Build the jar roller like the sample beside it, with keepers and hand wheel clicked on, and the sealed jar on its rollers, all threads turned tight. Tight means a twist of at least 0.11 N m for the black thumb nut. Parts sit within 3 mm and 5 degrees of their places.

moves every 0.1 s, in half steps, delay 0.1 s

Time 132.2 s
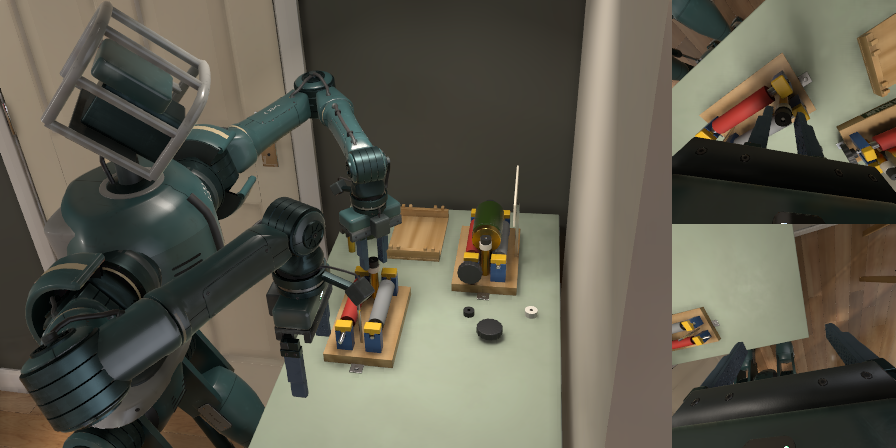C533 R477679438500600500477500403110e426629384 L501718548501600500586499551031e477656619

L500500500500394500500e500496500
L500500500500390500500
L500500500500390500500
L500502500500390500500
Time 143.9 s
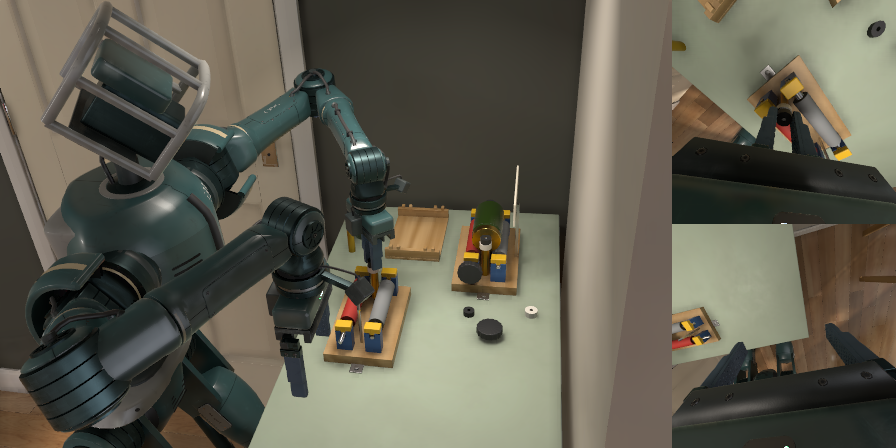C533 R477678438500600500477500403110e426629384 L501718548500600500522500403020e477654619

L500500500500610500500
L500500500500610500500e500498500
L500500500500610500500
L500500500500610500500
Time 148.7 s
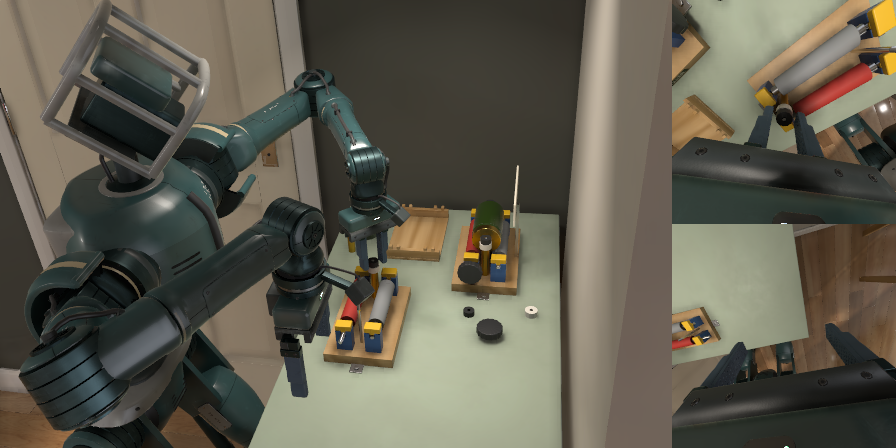C533 R477679438500600500477500403110e426629384 L501718548501600500418501443031e477655619

L500498500500390500500
L500500500500390500500
L500502500500390500500
L500500500500390500500e500494500
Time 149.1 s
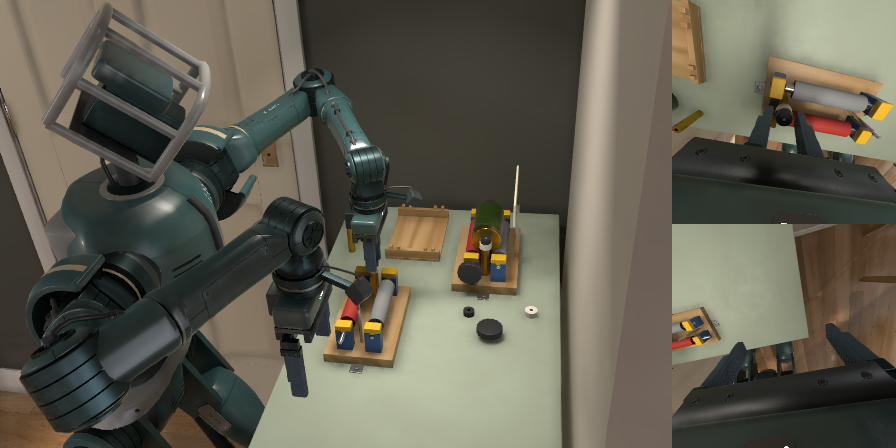C533 R477678438500600500477500403110e425630384 L501718548501600500496500400031e477655619

L500500500500390500500
L500500500500390500500
L500500500500390500500
L500500500500390500500e499498502
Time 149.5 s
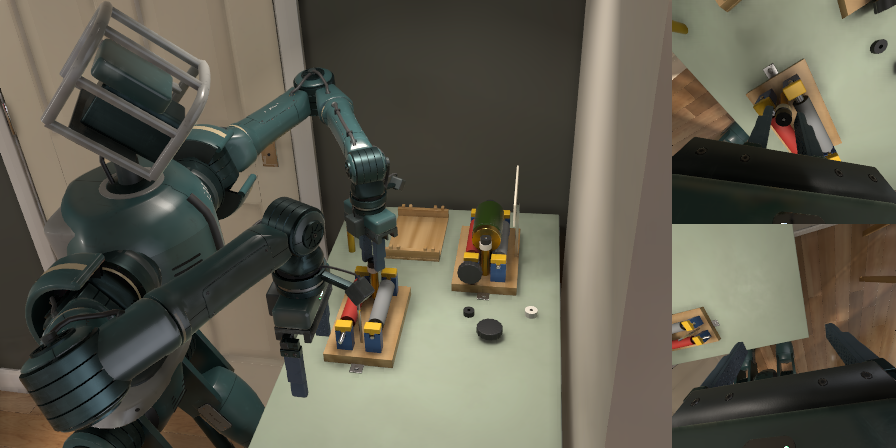C533 R477679438500600500477500403110e426629384 L501718548500600500571500430031e477655619

L500500500500390500500
L500500500500398500500
L500500500500436500500
hold
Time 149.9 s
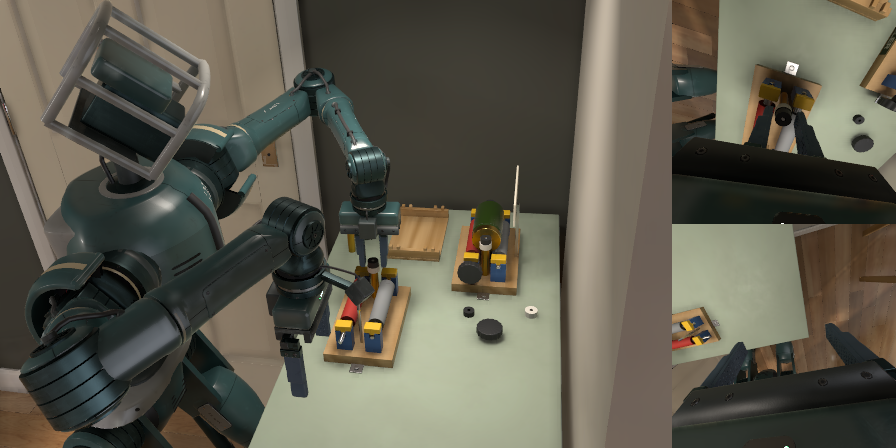C533 R477679438500600500477500403110e426629384 L501718548500600500600500492031e477654619

hold
L500500500500500500485
hold
hold
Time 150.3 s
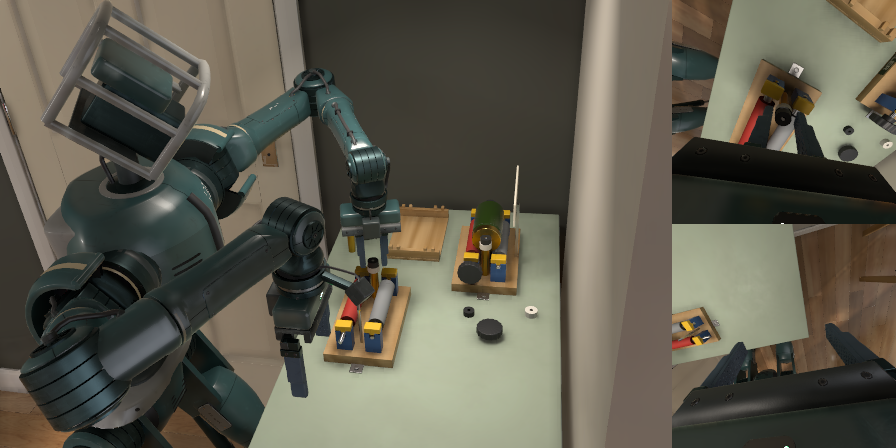C533 R477679438500600500477500403110e426629384 L501718548500600500600500502025e477655619

hold
L500500500500508500500
L500500500500542500491e499494502
L500500500500580500500
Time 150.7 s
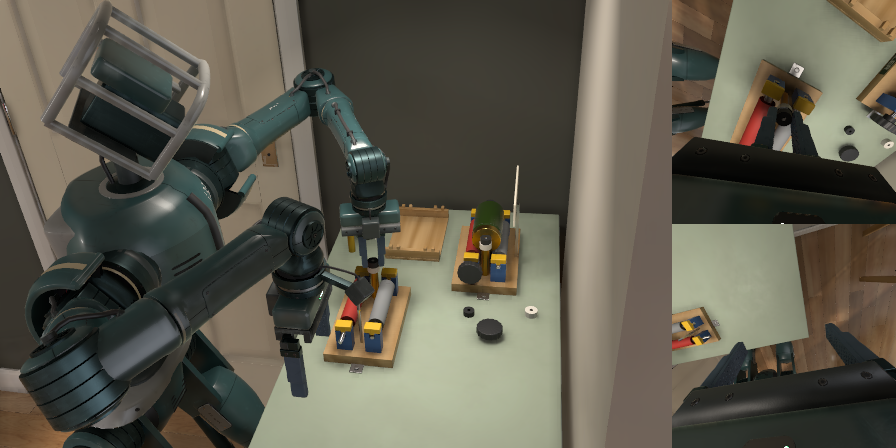C533 R477679438500600500477500403110e426629384 L500718548500600500600500500021e477655619

L500500500500598500500
L500500500500600500500
L500500500500600500500e499498502
L500500500500600500500
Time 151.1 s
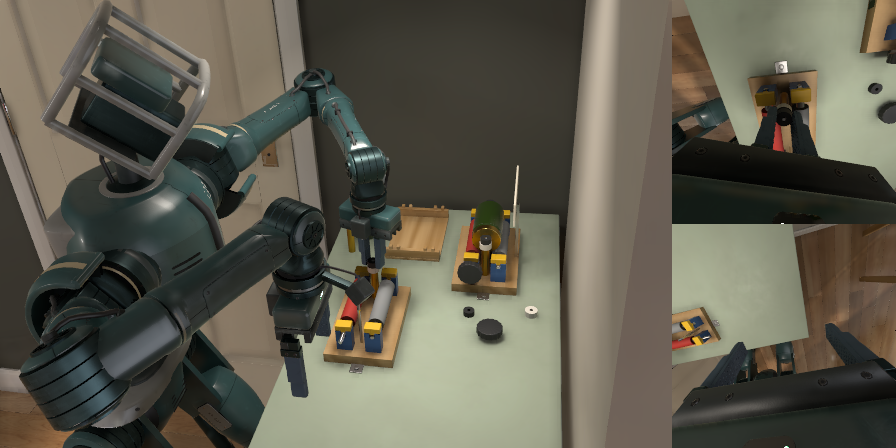C533 R477679438500600500477500403110e426629384 L500718548500600500573500431021e477654619

L500500500500602500500
L500500500500602500500e499500502
L500500500500600500500
L500500500499600502500
